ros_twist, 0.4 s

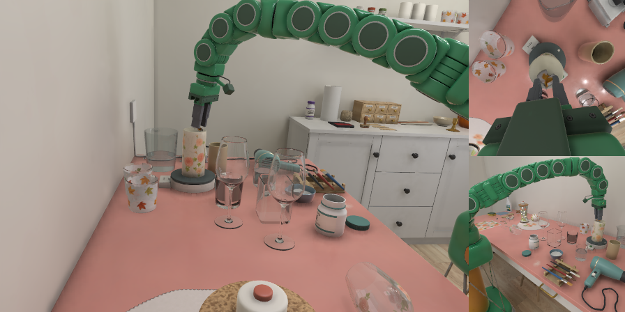R 746 -500 213, 13 -10 -99, -58 -81 0, 24. Camera 786 524 413, -15 -95 -28, -99 13 7

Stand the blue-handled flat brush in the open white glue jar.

twist: {linear: {x: -0.003, y: 0.003, z: 0.016}, angular: {x: 0.00, y: 0.00, z: 0.00}}
gripper: {position: 0.030}
